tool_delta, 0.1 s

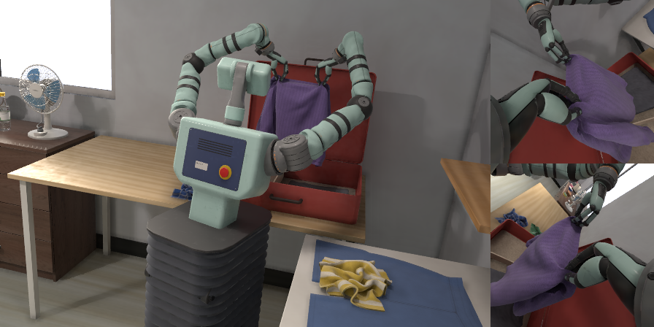R 332 231 1832, 4 99 17, -82 -6 56, 0, tips 9 36 103, 17 47 105, 4 50 105. L 156 231 1876, 4 99 17, -99 5 -9, 1, tips 15 -36 103, 23 -48 105, 4 -51 106. Base. Camera 748, 2 31 95, 100 -8 0

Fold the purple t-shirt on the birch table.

R501498500500500500499t507524487i500482492m501490495 L501499499500500500499t502477488i494516493m500511495 B497506501
